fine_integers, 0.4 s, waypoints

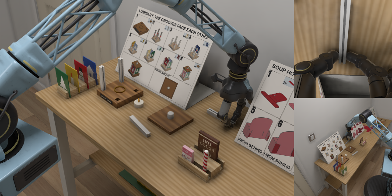R 756 -370 23, -2 0 -100, 97 -23 -2, 14, tips 0 -21 176, 30 115 165, 0 16 177, -30 115 165. Camera -317 -746 875, 68 47 -57, 57 -82 -1
75583,-36994,2340,-24582,-19390,226,1355,0,-2083,17578,3034,11481,16481,0,1601,17744,-3034,11506,16492

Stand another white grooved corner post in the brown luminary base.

75465,-36930,8367,-24715,-19492,91,993,0,-1966,17558,3034,11521,16423,0,1348,17666,-3034,11407,16518
